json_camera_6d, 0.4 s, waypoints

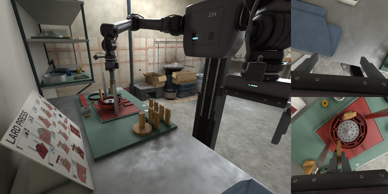R -205 -101 841, 1 93 36, -3 -36 93, 9. L 239 70 328, 1 93 36, -65 -27 71, 110. Base. Camera 451, 0 -93 -36
{"right": {"position": [-0.205, -0.101, 0.841], "rotation": [-1.000, 0.019, -0.024, -0.030, -0.362, 0.932], "gripper": 0.009}, "left": {"position": [0.239, 0.070, 0.328], "rotation": [-0.758, 0.241, -0.606, -0.652, -0.273, 0.707], "gripper": 0.110}, "base": [0.000, 0.000, 0.000]}

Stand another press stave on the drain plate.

{"right": {"position": [-0.277, -0.069, 0.851], "rotation": [-0.832, -0.198, 0.519, 0.555, -0.305, 0.774], "gripper": 0.000}, "left": {"position": [0.239, 0.071, 0.328], "rotation": [-0.758, 0.241, -0.606, -0.652, -0.273, 0.707], "gripper": 0.110}, "base": [0.000, 0.000, 0.000]}
